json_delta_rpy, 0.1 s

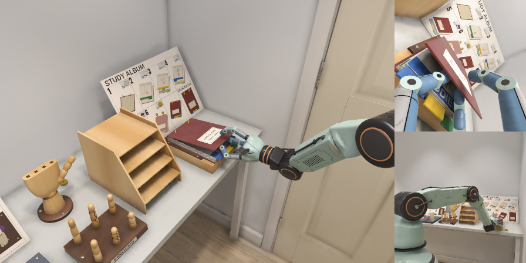R 790 -150 847, 98 17 -7, 18 -85 50, 28, tips 0 -24 146, 20 11 146, -18 8 146. Base. Camera 257 502 1482, 58 -57 -59, -69 -72 1

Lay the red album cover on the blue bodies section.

{"arm": {"position": {"x": -6.2, "y": -0.6, "z": -1.0}, "grip": 0.30, "thumb": {"thumb_x": 0.0, "thumb_y": 2.6, "thumb_z": 0.2}, "middle": {"middle_x": -1.3, "middle_y": 1.8, "middle_z": 0.8}}}
